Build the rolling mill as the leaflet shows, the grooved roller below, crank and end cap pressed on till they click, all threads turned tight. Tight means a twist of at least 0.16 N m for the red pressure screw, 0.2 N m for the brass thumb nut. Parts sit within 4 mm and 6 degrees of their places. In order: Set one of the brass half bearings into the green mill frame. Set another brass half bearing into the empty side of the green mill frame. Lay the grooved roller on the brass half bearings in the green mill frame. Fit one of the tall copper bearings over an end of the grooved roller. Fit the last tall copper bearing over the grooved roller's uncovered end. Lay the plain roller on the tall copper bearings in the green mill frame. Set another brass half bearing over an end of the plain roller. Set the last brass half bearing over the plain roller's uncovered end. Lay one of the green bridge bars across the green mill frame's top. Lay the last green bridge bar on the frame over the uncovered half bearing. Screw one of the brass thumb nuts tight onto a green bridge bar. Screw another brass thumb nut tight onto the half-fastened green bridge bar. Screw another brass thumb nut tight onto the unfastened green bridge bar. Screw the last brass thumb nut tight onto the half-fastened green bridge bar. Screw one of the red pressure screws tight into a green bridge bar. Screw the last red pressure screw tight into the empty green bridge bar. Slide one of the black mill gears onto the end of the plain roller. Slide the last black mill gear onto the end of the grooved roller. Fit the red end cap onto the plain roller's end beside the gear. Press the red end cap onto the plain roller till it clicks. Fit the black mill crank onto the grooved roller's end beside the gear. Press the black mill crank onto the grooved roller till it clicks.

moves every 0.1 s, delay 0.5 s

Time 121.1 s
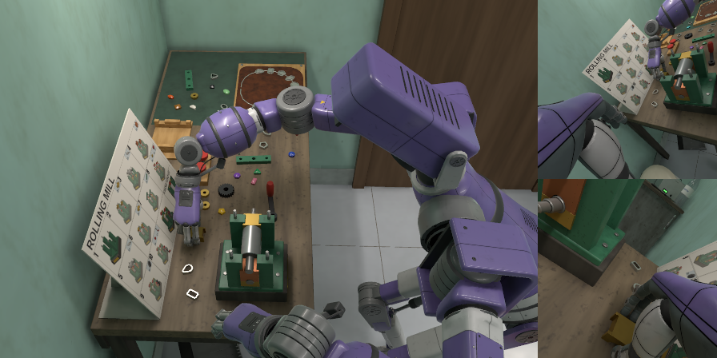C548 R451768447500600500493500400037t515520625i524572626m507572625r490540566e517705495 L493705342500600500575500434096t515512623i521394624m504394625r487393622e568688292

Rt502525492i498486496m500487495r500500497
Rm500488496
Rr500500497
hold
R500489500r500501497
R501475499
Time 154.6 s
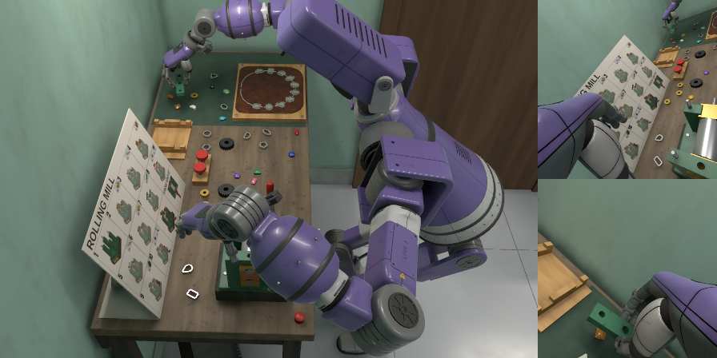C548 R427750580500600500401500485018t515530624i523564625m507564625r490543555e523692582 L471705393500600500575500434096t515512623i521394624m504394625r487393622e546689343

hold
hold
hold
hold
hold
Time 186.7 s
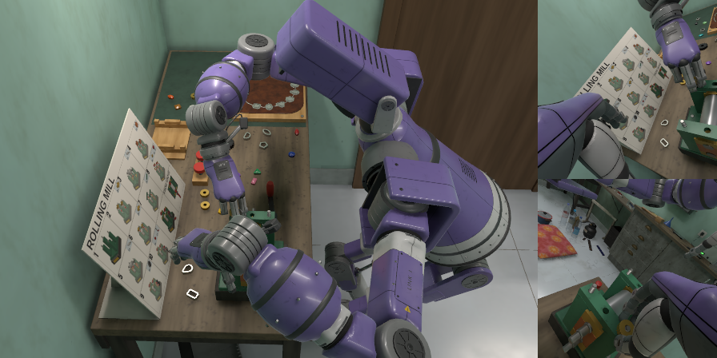C548 R480726431502600496535495407017t516532624i523563625m506565625r490540563e490686524 L471705380500600500575500434096t515512623i521394624m504394625r487393622e545689330

R499499499500520500500
R499499499500519500500
R498499500499519500500t507531487i497488496r500501499
R498499500499520500500e507478502
R498499500500519501500t511531487i497489496m499482492r500501499
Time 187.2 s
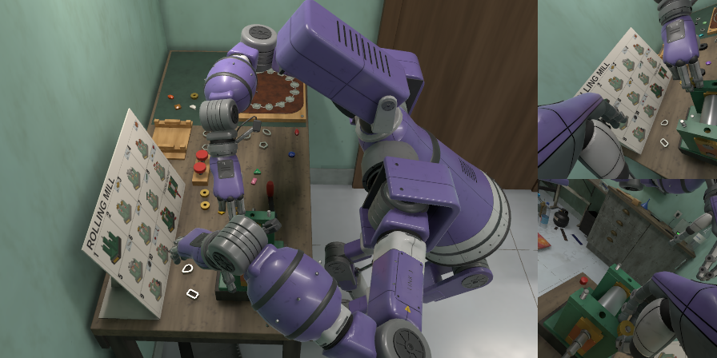C548 R480726431501600495510495401016t513531624i524561625m506564625r490540559e492682528 L471705380500600500575500434096t515512623i521394624m504394625r487393622e545689330

R497499500500515501500
R497499500500511500500
R497499500500508500500t513531486m499481491r500501499
R497499500500508501500
R497499500500508501500
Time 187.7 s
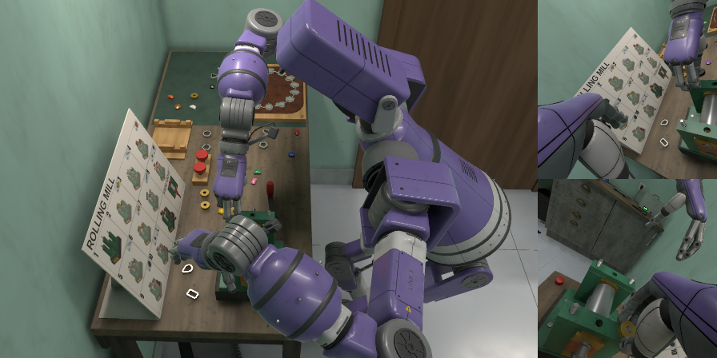C548 R481726431500600495477495403016t509532623i524560625m506565626r490542557e495673531 L471705379500600500575500434096t515512623i521394624m504394625r487393622e546688330

R499500500500500500500t514531486
hold
R499500500t516532486
hold
hold
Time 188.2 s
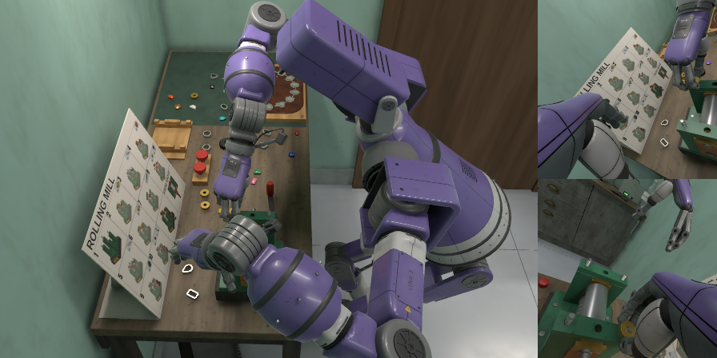C548 R481726431498600495462495408016t509532623i524560624m506565626r490543555e496668530 L471705379500600500575500434096t515512623i521394624m504394625r487393622e546689330

Rt515529488i498490496m499483492
Rt507514496i499495498m500492497
Rt499500500i500501500m501500500
Rt495499499m500501500
Rt496499499i500502500m500502500
Rt498499499i500503500m499502500
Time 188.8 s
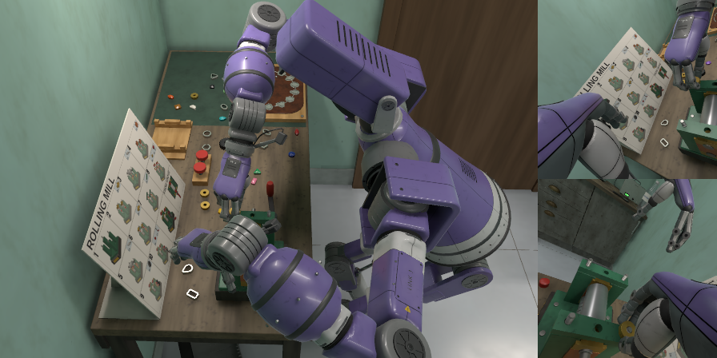C548 R481726431498600495464495407016t510531623i524559624m506565625r490543555e496668530 L471705379500600500575500434096t515512623i521394624m504394625r487393622e545689330

Rt499497500i500504500m500504500
Rt502492501i500510501m500506500r500498504
Rt504493501m500503500r500497506
Rt504496501r500497507
Rr500499506
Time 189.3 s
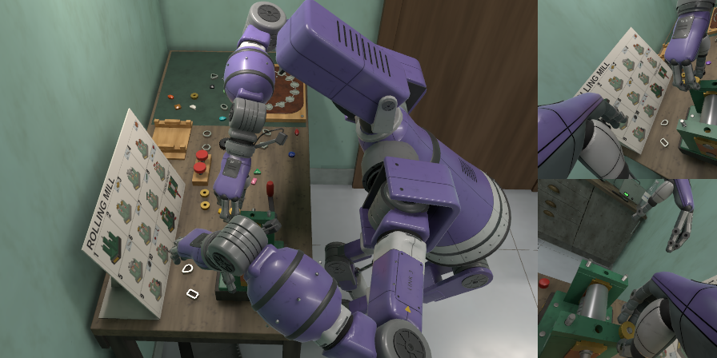C548 R481726430498600495463495407020t511529624i524561624m506567626r490543555e496668530 L471705379500600500575500434096t515512623i521394624m504394625r487393622e546689330

R500491501t502500500r500500505
R499479501
R495478507500501500500
R490487516501503500500
R482503529501506499500
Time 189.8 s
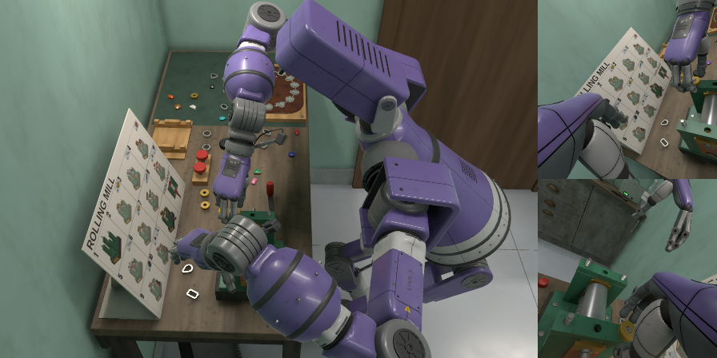C548 R480726431498600495463495407035t513522624i524571625m506572626r490541560e496668530 L471705379500600500575500434096t515512623i521394624m504394625r487393622e545689330

R475517539501508499500e510511528
R471530545501511499500e511516530
R469538547501513500500e511519528
R470546546502515500500
R472551544502515499500
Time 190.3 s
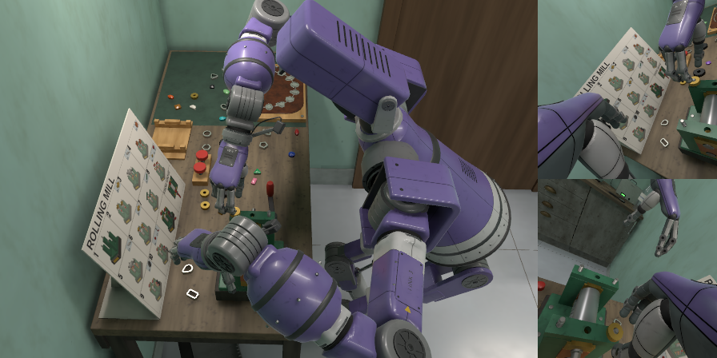C548 R478719434498600495461495408035t515521624i524572625m506572626r490540566e498666533 L471705379500600500575500434096t515512623i521394624m504394625r487393622e546689330

R476555537502514499500
R479559532502513499500e501529508
R486553522501510500500e499524503
R493544513501507500500
R497528506
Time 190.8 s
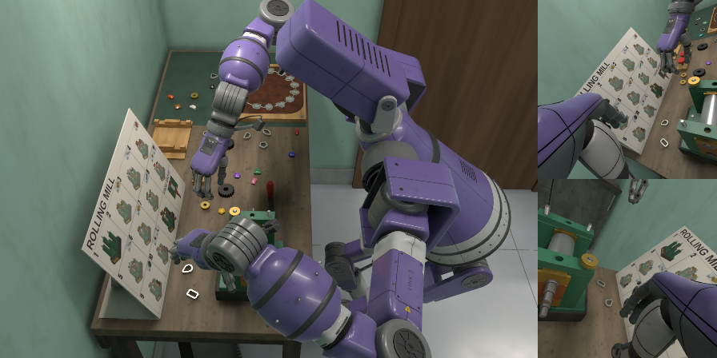C548 R465732454499600497445497416035t515521624i524572625m506572626r490540566e504675547 L471705379500600500575500434096t515512623i521394624m504394625r487393622e546689330

R499512501
hold
hold
R500500500
hold
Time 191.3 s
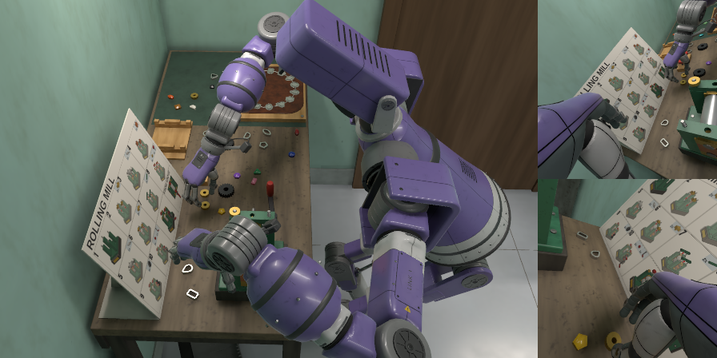C548 R455762471500600500428500431035t515521624i524572625m506572626r490540566e504689551 L471705379500600500575500434096t515512623i521394624m504394625r487393622e546688330

R500501500
R500502500
R499504500
R499506500
R500507499
R501506499
R500505500
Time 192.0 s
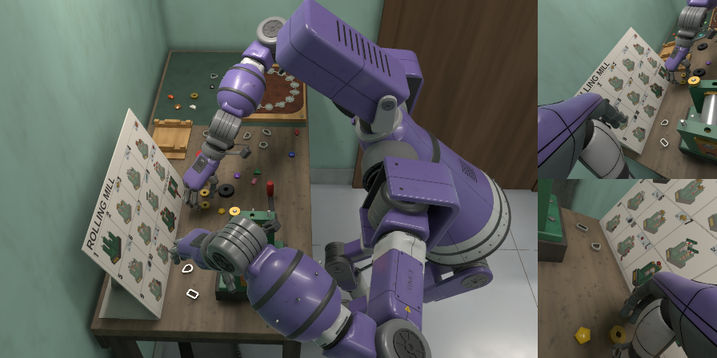C548 R455765471500600500427500432035t515521624i524572625m506572626r490540566e504691551 L471705379500600500575500434096t515512623i521394624m504394625r487393622e546688330

R500506500
R500506500
hold
hold
R500500500i499499500m500499499
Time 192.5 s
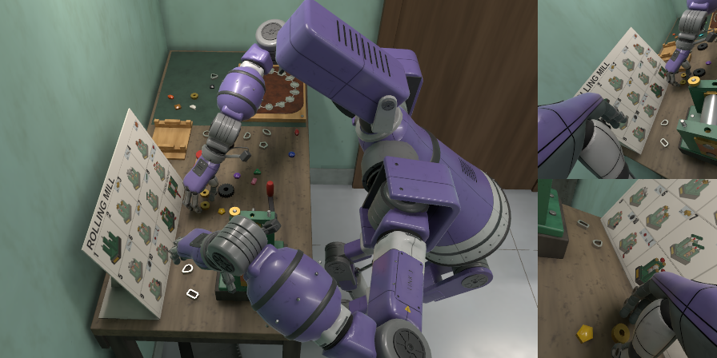C548 R455768471500600500427500432035t515521624i524572625m506572626r490540566e504693551 L471705379500600500575500434096t515512623i521394624m504394625r487393622e546688330

Rt500506500i499494500m500493499
Rt500511500i500488500m500488500
Rt500511500i500488500m500489500
Rt500509500i500494500m500495500
Rt500503499i499499499m500499499
Rt501509497i499497498m500497498r500500498
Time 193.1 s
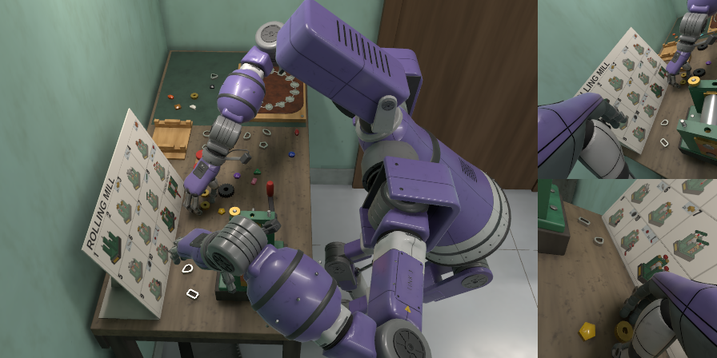C548 R454770471500600500427500432035t515521624i524572625m506572626r490540566e503694550 L471705379500600500575500434096t515512623i521394624m504394625r487393622e546688330

Rt502514495i499493497m500494496r500500497
Rr500500497
Rt501514496i499492498m500492497r500500497
Rm500493498r500500497
Rr500500497
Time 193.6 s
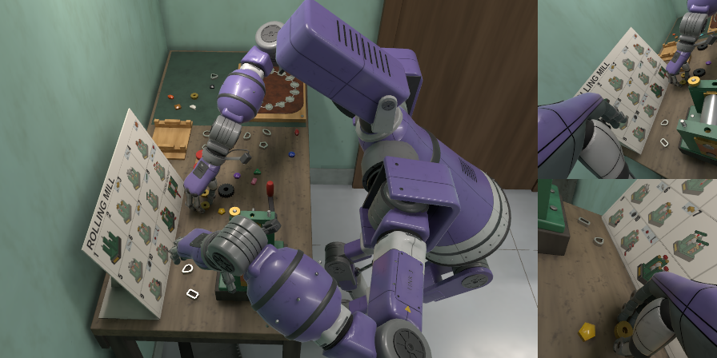C548 R454770471500600500427500432020t515528625i524563626m506563626r490540566e503694550 L471705379500600500575500434096t515512623i521394624m504394625r487393622e546688330

Ri498492498r500500497
hold
R501492499500499500500t502514496r500501497
R503479497500496500500
R509465491500489500500
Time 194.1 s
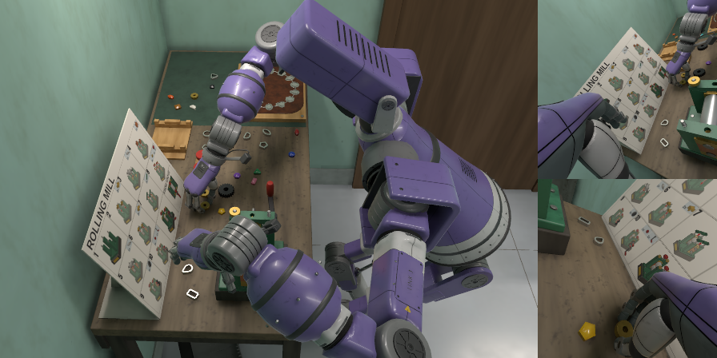C548 R454770471500600500427500432018t515529624i524563625m506562625r490540561e503694550 L471705379500600500575500434096t515512623i521394624m504394625r487393622e546688330

R518455483500480500500r500501499e502468500
R526450476500472500500e501469496 Le500501500
R531448471500466500500
R533449469500462499500
R535450467500458499500
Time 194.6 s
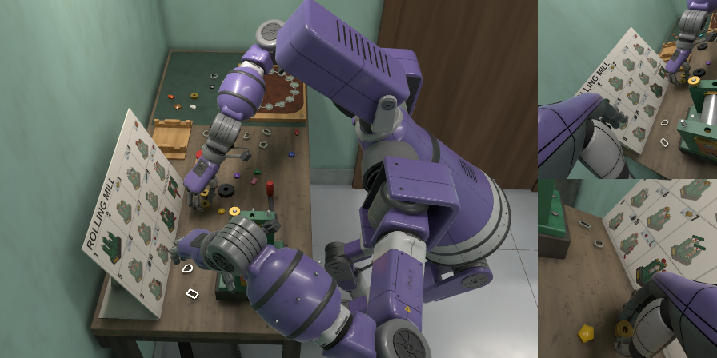C548 R455768471500600500428500431018t515529624i524563626m506562625r490541557e504692551 L471705379500600500575500434096t515512623i521394624m504394625r487393622e546688330

R537452465500457499500
R538454463500457499500e481493466
R539458463500459499500e480491458
R541462462500462499500e482489454
R539473464500468499500
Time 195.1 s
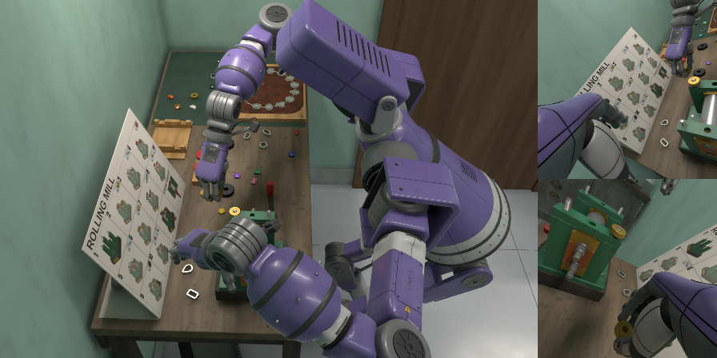C548 R468741459500600500471500404018t516529624i524563626m506562625r490542556e503679548 L471705379500600500575500434096t515512623i521394624m504394625r487393622e545689330

R533488469500477500500
R524503478499484500500
R514516487499489500500
R506517494500493499500
hold
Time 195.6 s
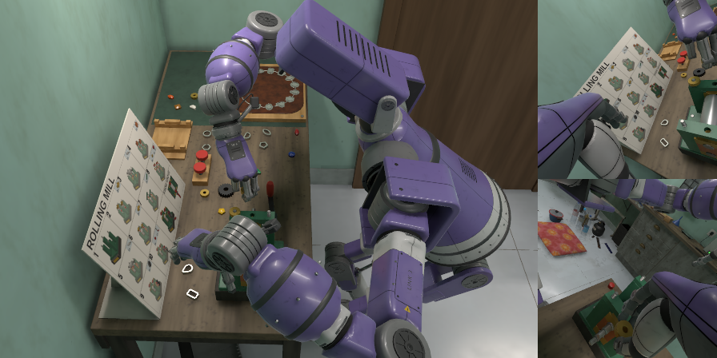C548 R488718440500600501544501410018t516529624i524563626m506562625r490542556e494675530 L471705379500600500575500434096t515512623i521394624m504394625r487393622e545689330

R500502500
hold
hold
R500501500
R500503501
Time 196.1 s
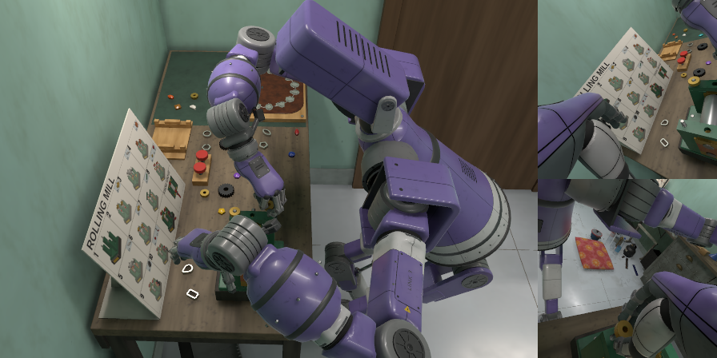C548 R499720430500600500568500426018t516529624i524563626m506562625r490542556e490678517 L471705379500600500575500434096t515512623i521394624m504394625r487393622e545689330

R499505501e501499504
R499505501t500514496r500501500
R500505500
R500506500
R500507501
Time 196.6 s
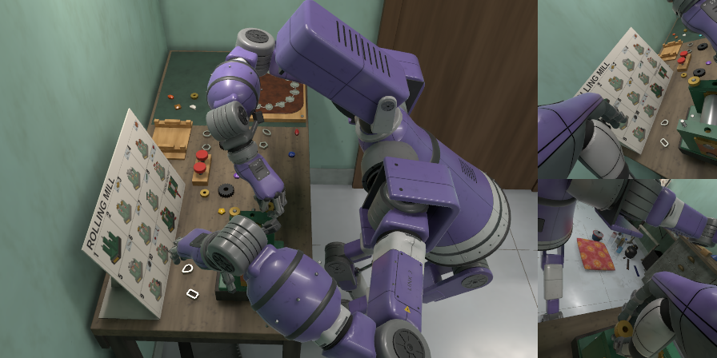C548 R499720430500600500568500427018t516529624i524563626m506562625r490542556e490678517 L471705379500600500575500434096t515512623i521394624m504394625r487393622e545689330

R500506501
R500506500
hold
R500500500
hold
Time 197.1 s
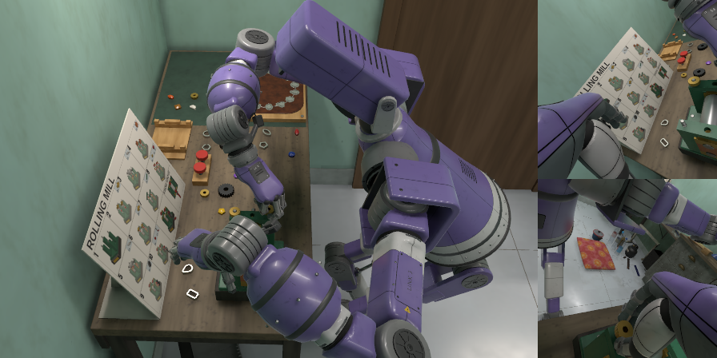C548 R499723430500600500568500427018t515529624i524563626m506562625r490543556e490679518 L471705379500600500575500434096t515512623i521394624m504394625r487393622e545689330

hold
hold
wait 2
Rt502513497
R499500501499500500500t501506499i500496499m500497499
Rt500500499i500501500m500501500
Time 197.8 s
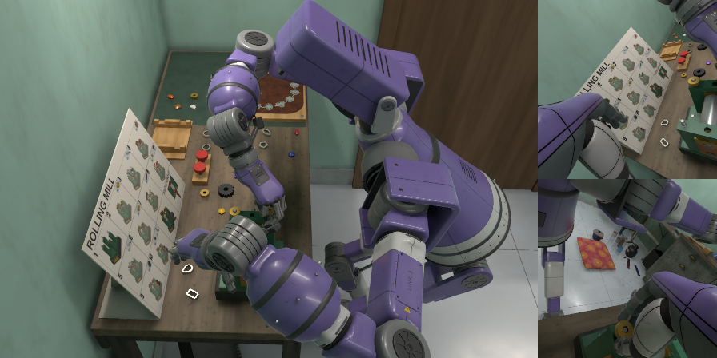C548 R499725430500600500568500427018t514529624i524563626m506562625r490543556e490680518 L471705379500600500575500434096t515512623i521394624m504394625r487393622e545689330

R500501501t500499500
R499501502t500498500i499501500m500501500
R494500506t500498500i500502500m500502500
R488500508t500497500i500503500m500503500
R483501502t500495500i500505499m500505499r500498504
R478501495t500497500i499501498r500499505
R472501504i497495498m500500498r500499505
R472501518i497489498m500499500r500499505e502503511
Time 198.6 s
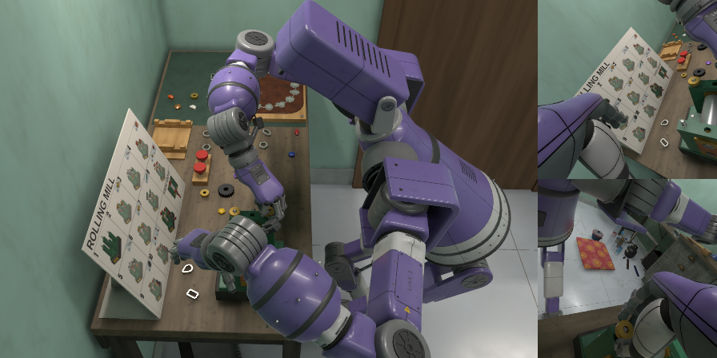C548 R499725430500600499568499427022t514528624i524564626m506564625r490543556e490680518 L471705379500600500575500434096t515512623i521394624m504394625r487393622e545689330

R492501521t501500500i499485498m500499500r500499505e504499517
R514500514e504498515
R526499512i501499500e505497517
R528499513i501502501e507496520
R535502499i501503502m501505502e502494503
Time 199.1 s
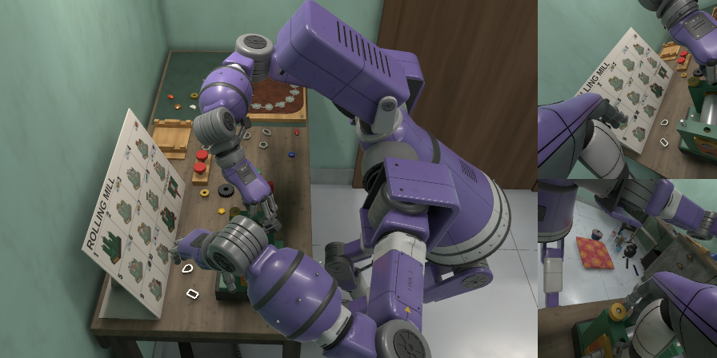C548 R490725431501600499568499427039t514523624i524583626m506572625r490542561e489682517 L471705379500600500575500434096t515512623i521394624m504394625r487393622e545689330

R534503479i500502501m502510504
R510503478m501514505
R482503488m501515505
R469501491m500502501
R471500488m500497499
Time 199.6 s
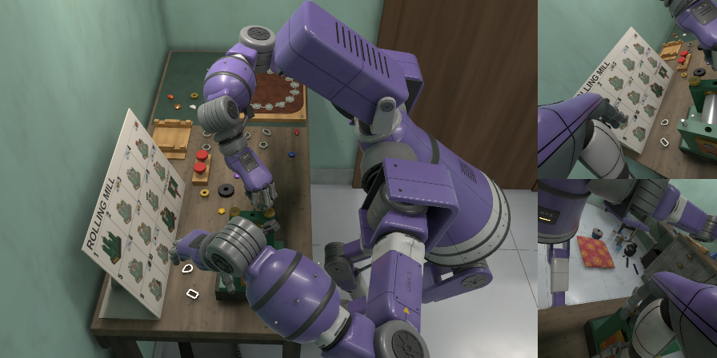C548 R494724439500600499567499426027t515523624i524569624m505562622r490541566e492681527 L470705379500600500575500434096t515512623i521394624m504394625r487393622e545689330

R469500499i498495499m499492497e498500492
R470500516i497488499m499496499
R490500522i499484499
R515500515i500492499
R527500512i501500500
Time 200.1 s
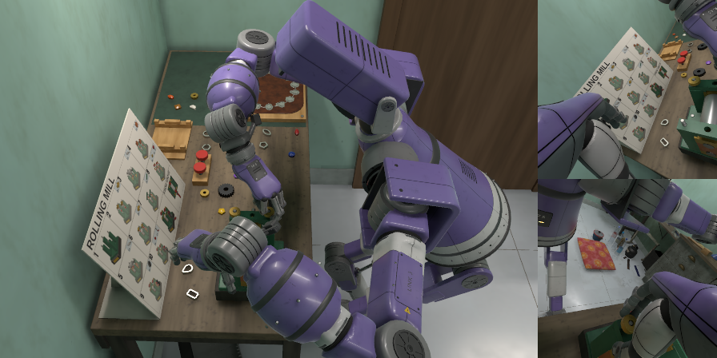C548 R496725433501600500568499427039t515523624i525576626m507578627r490541566e490682520 L471705379500600500575500434096t515512623i521394624m504394625r487393622e545689330

R528500512
R533502498i500503500m501505501e501495503
R534502479m502511503e497490484
R511502478i500501500m502515504
R482503487m502519506
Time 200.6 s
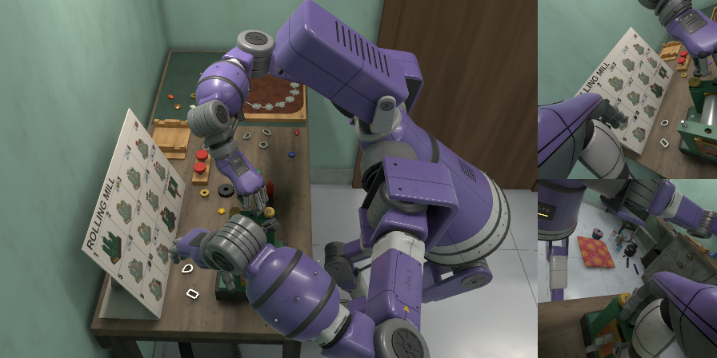C548 R490725437500600499568499426031t515523624i523568625m506570625r490541566e490682523 L471705380500600500575500434096t515512623i521394624m504394625r487393622e545689330

R469501490m500503501
R471500488m499497500
R469500500m499492499e498502493
R470501517i497488499e502502510
R490501522i498484498e504501518
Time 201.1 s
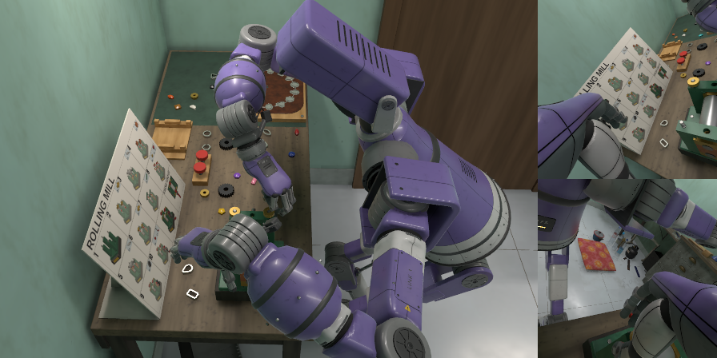C548 R502725434500600499568500427032t515523624i523571625m507570625r490541566e491680523 L471705379500600500575500434096t515512623i521394624m504394625r487393622e545689330

R515500515e504497515
R527500512i500499500
R528500512i501503501
R533502498m501505501
R536502479m501510503
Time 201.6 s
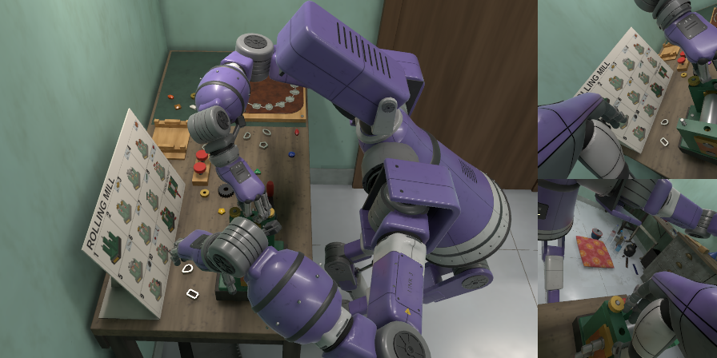C548 R487725433501600500568499426035t515523624i523576626m507571626r490541566e489682519 L471705379500600500575500434096t515512623i521394624m504394625r487393622e545689330

R524502477m501514504
Rm500514504
R494500497m500502500e500496496
R488500497m500497499e499497494
R491500496m500496499e498502495
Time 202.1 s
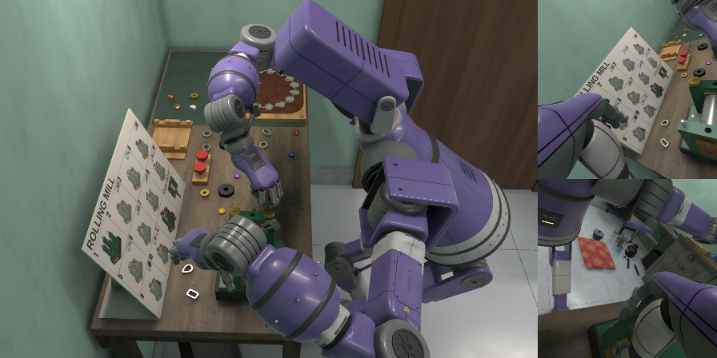C548 R496724440500600499567499426027t515523624i523569625m506562623r490541566e492681527 L470705379500600500575500434096t515512623i521394624m504394625r487393622e545689330

R497500497e499502497
hold
hold
R491500502
R483500502
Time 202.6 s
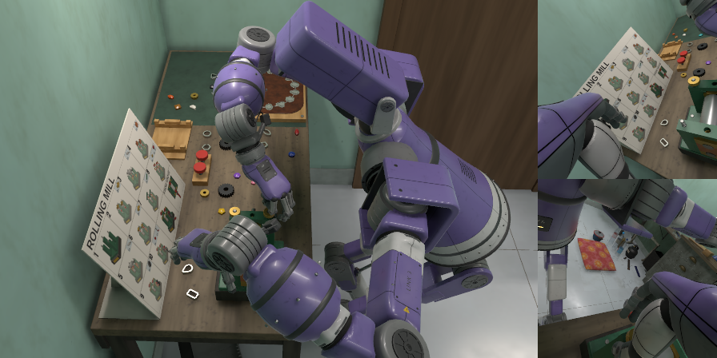C548 R502725433500600499568499426033t515523624i524570625m507573625r490541566e490680521 L471705380500600500575500434096t515512623i521394624m504394625r487393622e545689330

R478500495
R476500490m499496500
R470500502m499495499e499500496
R470501518i498490499
R487501521i499486499
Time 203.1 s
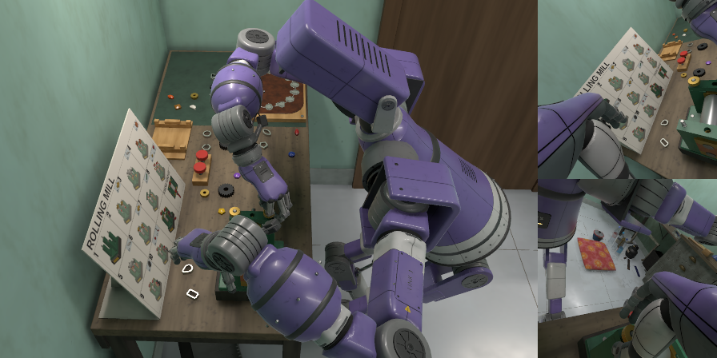C548 R500725432500600500568500427033t515523624i524570625m507571625r490541566e490680521 L471705379500600500575500434096t515512623i521394624m504394625r487393622e546689330

R508500513m500501500
R518500508i500500499
R518500509i500502500
R517500513i500503500
R521501512
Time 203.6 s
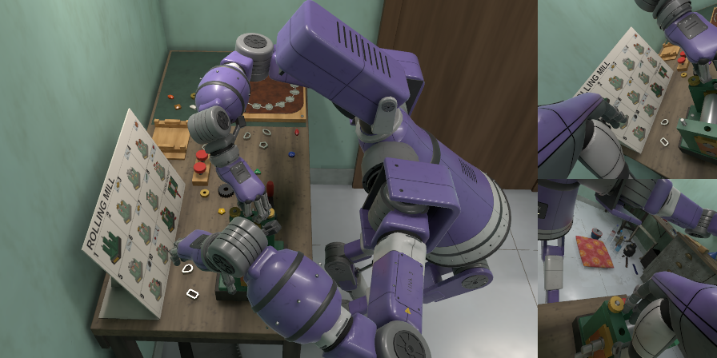C548 R489725431501600499568499426037t515523624i524580626m506571625r490541566e489682519 L471705379500600500575500434096t515512623i521394624m504394625r487393622e545689330

R528502495m502506502e500495499
R530502478e496491482
R521501477m501508503e496491481
R508500487m500503501e497498489
R496500495m499499500e498502493
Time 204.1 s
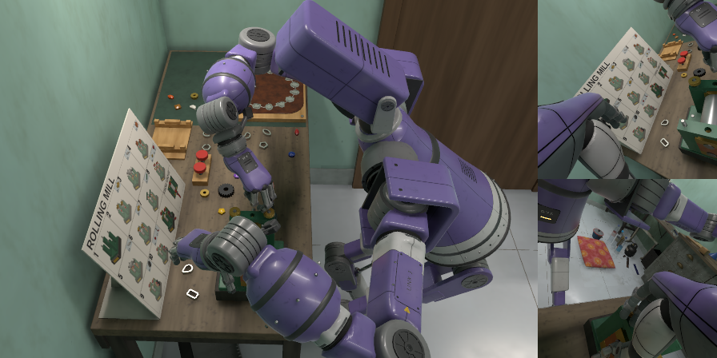C548 R493725439500600499567499426030t515523624i523570625m505566623r490541566e491682526 L470705379500600500575500434096t515512623i521394624m504394625r487393622e545689330

R488500495e498502493
R483501497e498504495
R480500499e499503497
R478500495
R476500491m500497499
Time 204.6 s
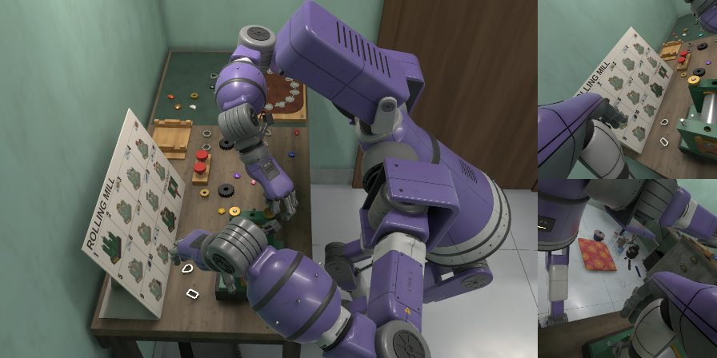C548 R504725433500600500568500427033t515523624i523571625m507573626r490541566e491680522 L471705379500600500575500434096t515512623i521394624m504394625r487393622e545689330

R470500502i499495500m500496499
R469501518i498490499
R486501521i498485499
R507500514i500489498e503497512
R518499508i500499500e504494512
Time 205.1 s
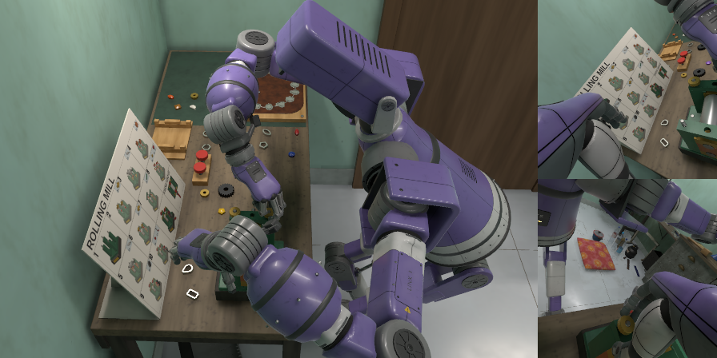C548 R497725432501600499568499427035t515523624i524573625m506575626r490541566e490681519 L471705379500600500575500434096t515512623i521394624m504394625r487393622e545689330

R518500509i501503500
R517500513m500501500
R521502512m501503501
R528502495m502506502
R529501477m501507502e496493484
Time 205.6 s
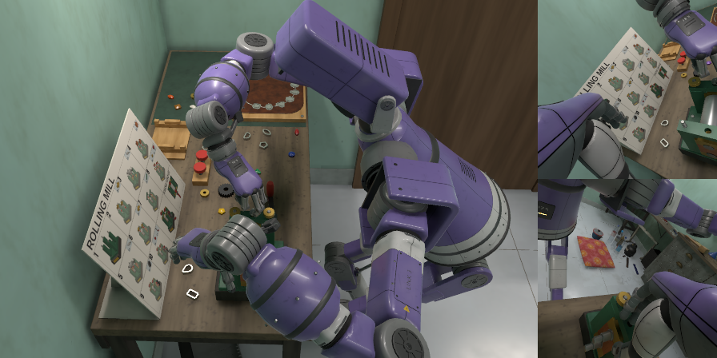C548 R488725436501600499568499426031t515523624i523568625m506570625r490541566e490683522 L471705380500600500575500434096t515512623i521394624m504394625r487393622e545689330

R515501474e495492479
R498501482t500502501i500498501m500498501e496497484
R488501490498500498500t500507500i500493500m500489500
R488502493496500496500t500512500i500488500m500487499
R493502496t500506499i499496499m499497498
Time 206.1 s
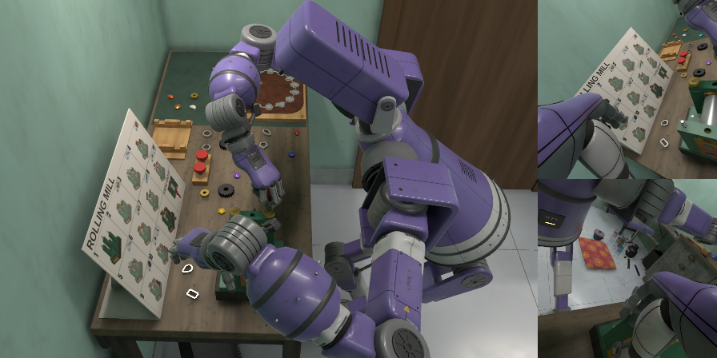C548 R499725440500600499568499426030t515523624i524571625m506565624r490541566e492682528 L471705380500600500575500434096t515512623i521394624m504394625r487393622e545689330

R497501498t501512496i499496498m499494496r500500498
R498500499499500500500t501524490i498491496m499488494r500500497
Rt502530487i498486495m499485493
Rt501528488m499485493r500500497
R499499499500502500500t501529488i497485495m499483493r500500497
